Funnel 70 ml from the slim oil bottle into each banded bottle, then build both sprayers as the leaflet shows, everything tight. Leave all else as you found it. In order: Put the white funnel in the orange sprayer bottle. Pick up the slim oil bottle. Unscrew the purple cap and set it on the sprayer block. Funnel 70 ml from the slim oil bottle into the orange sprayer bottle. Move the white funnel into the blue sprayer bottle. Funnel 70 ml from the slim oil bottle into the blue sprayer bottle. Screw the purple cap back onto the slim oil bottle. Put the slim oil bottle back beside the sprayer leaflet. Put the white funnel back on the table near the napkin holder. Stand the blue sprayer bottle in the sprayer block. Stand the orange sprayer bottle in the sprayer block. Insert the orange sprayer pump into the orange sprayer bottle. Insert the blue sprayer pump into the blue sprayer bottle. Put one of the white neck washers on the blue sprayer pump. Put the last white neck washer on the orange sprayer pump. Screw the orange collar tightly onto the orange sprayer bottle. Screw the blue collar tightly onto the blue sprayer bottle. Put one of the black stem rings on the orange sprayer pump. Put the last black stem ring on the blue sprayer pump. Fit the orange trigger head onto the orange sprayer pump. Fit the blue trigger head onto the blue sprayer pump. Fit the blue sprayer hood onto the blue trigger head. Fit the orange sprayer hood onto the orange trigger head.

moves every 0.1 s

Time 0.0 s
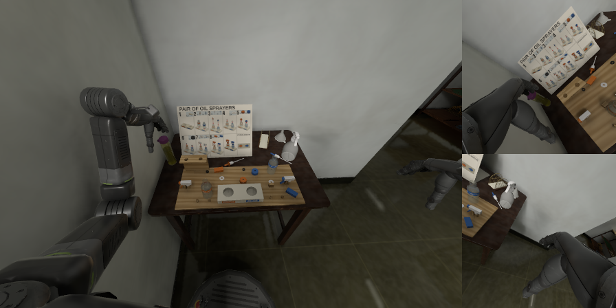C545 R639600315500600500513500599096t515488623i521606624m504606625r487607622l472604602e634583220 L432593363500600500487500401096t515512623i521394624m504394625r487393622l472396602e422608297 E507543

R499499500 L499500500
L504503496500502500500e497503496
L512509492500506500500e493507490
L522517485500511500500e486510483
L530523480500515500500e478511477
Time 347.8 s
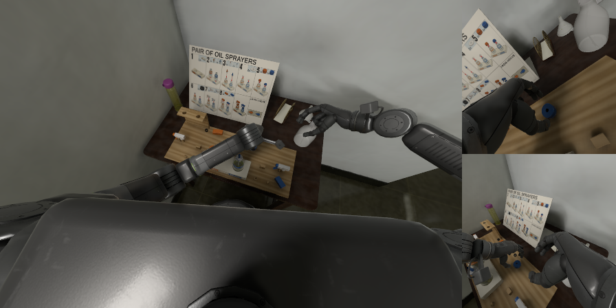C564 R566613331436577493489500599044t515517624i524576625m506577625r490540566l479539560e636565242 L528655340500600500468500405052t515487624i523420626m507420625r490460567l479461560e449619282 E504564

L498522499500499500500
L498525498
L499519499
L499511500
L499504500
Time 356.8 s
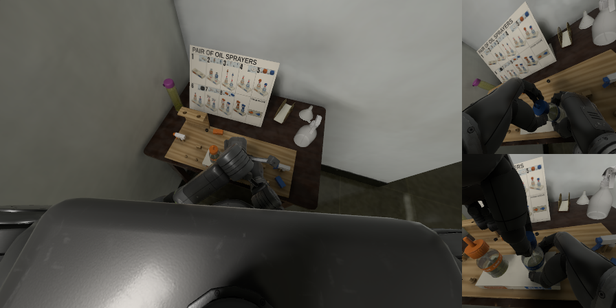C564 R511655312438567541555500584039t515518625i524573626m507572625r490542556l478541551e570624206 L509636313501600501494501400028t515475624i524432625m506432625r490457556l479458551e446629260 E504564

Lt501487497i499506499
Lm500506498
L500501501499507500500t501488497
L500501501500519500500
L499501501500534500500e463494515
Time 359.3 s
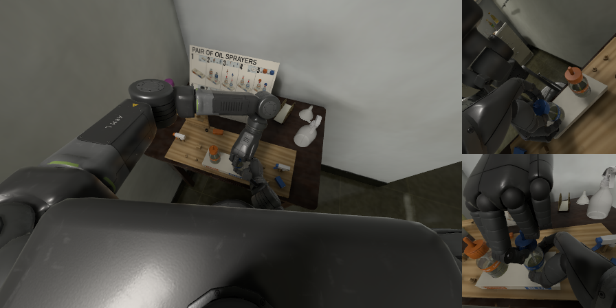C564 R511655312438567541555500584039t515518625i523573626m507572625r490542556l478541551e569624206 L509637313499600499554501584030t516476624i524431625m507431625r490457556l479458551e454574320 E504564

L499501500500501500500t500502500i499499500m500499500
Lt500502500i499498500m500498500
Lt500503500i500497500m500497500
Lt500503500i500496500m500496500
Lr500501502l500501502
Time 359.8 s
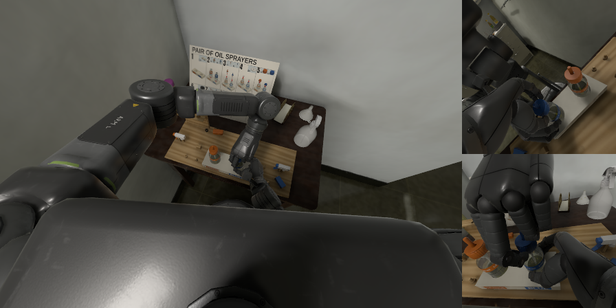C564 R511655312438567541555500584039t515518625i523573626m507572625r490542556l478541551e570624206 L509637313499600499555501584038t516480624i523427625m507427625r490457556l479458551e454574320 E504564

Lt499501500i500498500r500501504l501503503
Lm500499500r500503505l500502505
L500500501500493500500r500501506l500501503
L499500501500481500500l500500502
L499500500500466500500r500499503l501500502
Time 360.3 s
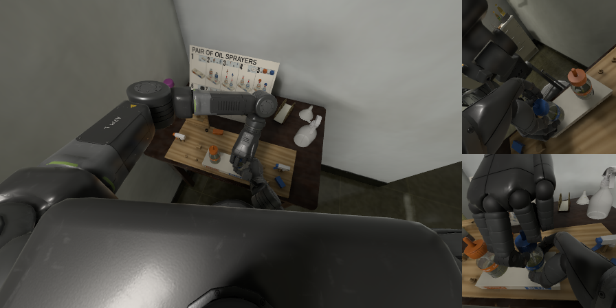C564 R511655312438567541555500584039t515518625i523573626m507572625r490542556l478541551e569624206 L509637313499600499541501591040t515481624i523426625m507425625r490460564l478461556e452574320 E504564

L499499500500452500500r500500502e461508498
L499499500500443500500r500500502l500500502
L498499500500439500500l500500502
L499500500500438499500e442508487
L499500500500438499500
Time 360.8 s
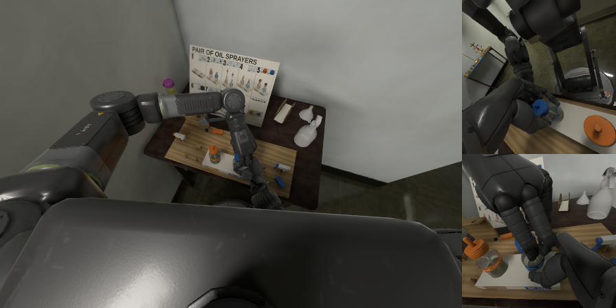C564 R511655312438567540555500584039t515518625i523573626m507572625r490542556l478541551e570624206 L509637313499600499448501585040t515481624i523426625m507425625r490460566l479461559e430579316 E504564

L499499500500440499500
L500499499500443499500
L500498499500445499500e463509479
L501499498500447499500e472529470
L501499499500447499500e484550460
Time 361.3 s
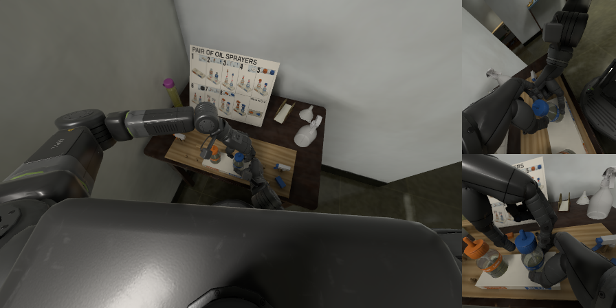C564 R511655312438567540555500584039t515518625i523573626m507572625r490542556l478541551e570624206 L509637312501600498400501507040t515481624i523426625m507425625r490460566l479461559e410584306 E504564

L501500500500445500500e496557456
L500500501501443500500t500499500i500502500m500501500
L501499502501441500500t500496500m499502500
L501499502501440500500t500499500i500501500m500501500
L501498501501446501500t500495500i500503500m500502500
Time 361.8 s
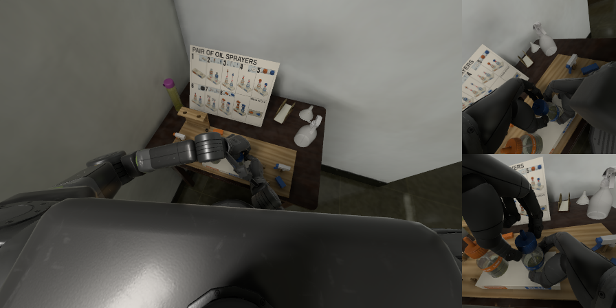C564 R511655312438567541555500584039t515518625i523573626m507572625r490542556l478541551e570624206 L509637313502600499438501422036t515479624i523427625m506427625r490460566l479461559e414608289 E504564

L501498501501457501500t500499500i500502500
L501499501501473501500t500496500i500504500m500504500
Li500502500m500501500
Lt502482496i499509498m499507498r500500498l500500499
Lt504469489i498515495m499513495r500500497l501500497
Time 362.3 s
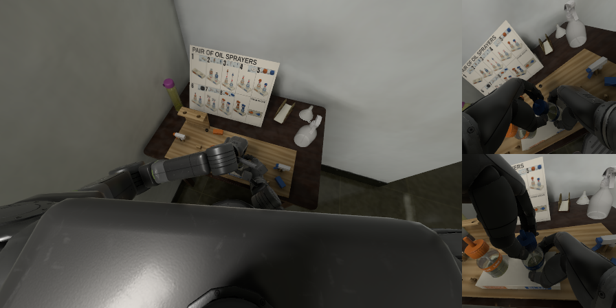C564 R511655312438567541555500584039t515518625i523573626m507572625r490542556l478541551e570624206 L509637313502600500465501406029t515475624i523431625m506430625r490460565l478461559e425616284 E504564

Lt504467487i498517495m499515494
Lt503469488m500515494r500500497l501499497
Lt503473491i498515496m500514496r500500497l501499498
Lt502481494i499511497m500511497l500500498
Lt501486496i499508498m500507498r500500497l500500498
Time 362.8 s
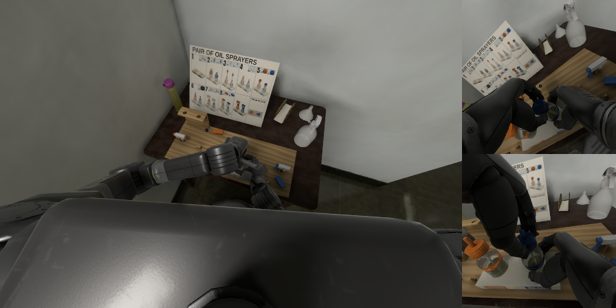C564 R511655312438567540555500584039t515518625i523573626m507572625r490542556l478541551e570624206 L509637313501600501465501406028t515474624i524432625m506430625r490460561l479460555e425616285 E504564

Lt501490498i499506499m500505499l500500498
Lt501491498i499505499m500504499r500499497l500499498
Rt503543484m498478492r499501500l500501499 L500500501500504500500t501491498l500499498
L500500501500516500500r500499498
L500500501500531500500t500489498m500505499l500499499
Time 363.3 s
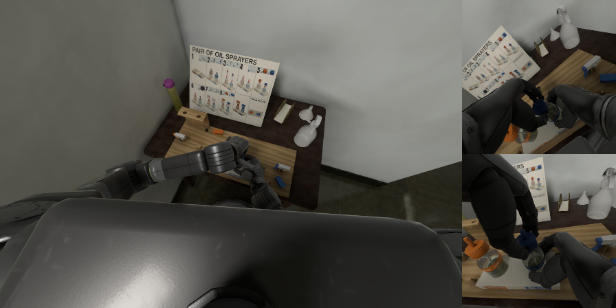C564 R511655312438567541555500584039t515518625i523573626m505572625r489543556l478542551e570624206 L509637313501600501453501412029t516475624i524431625m506430625r490459557l478459552e423614285 E504564

L499501501499547500500t500487497i499506498m500506498r499499499
L499501501499556500500t500484496i499508498m500507498e460459526
L498500501499560499500t500482495i499509498m500508497r499499499
L499500501499559499500t500479494i499510498m500509497r500499499
L500500501499556499500
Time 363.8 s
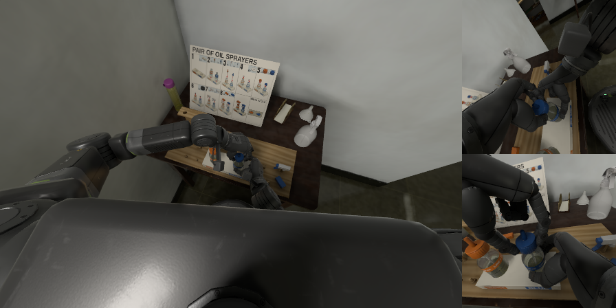C564 R511655312438567541555500584039t515518625i523573626m505572625r489543556l478542551e570624206 L509637312500600499401500485028t515475624i524432625m506431625r490458556l478459551e409596297 E504564

L500500502499554499500t501481495i499509498
L500500502499555499500t501482495m500508497
L500500502499558499500t500483496i498508498m500507498
L501500501500561499500t500484496i498507498
L501500501500561499500
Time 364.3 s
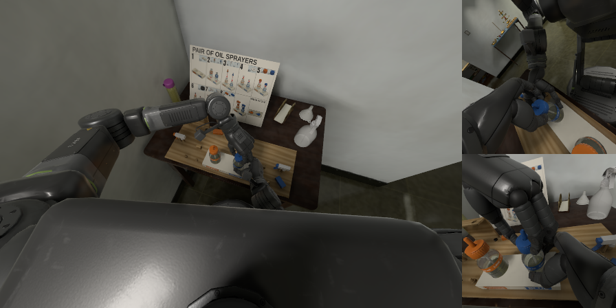C564 R511655312438567541555500584039t515518625i523573626m505572625r489543556l478542551e570624206 L509637313500600499431501572028t515475624i523432625m506431625r490457556l478459551e419587310 E504564

L501500501500562500500
L501500500499562501500e557482521
L501501500499563501500
L501500501500562501500e554480512
L501500500500554500500e545477509
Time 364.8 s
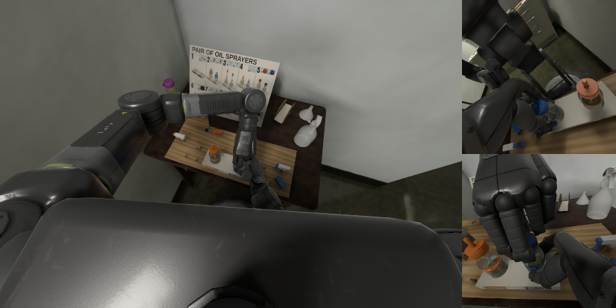C564 R511655312438567541555500584039t515518625i523573626m505572625r489543556l478542551e570624206 L509637313500600499526501597029t515475624i523432625m506431625r490457556l478459551e445580318 E504564

L500500500500543501500t499486496i499507498m500506498
Rt502543484m501478492 L499500500500527501500t500494499i500503499m500503499e520487503
Lt500501500i500499500m500499500
Lt500501500
L500500500t500502500i500498500m500498500
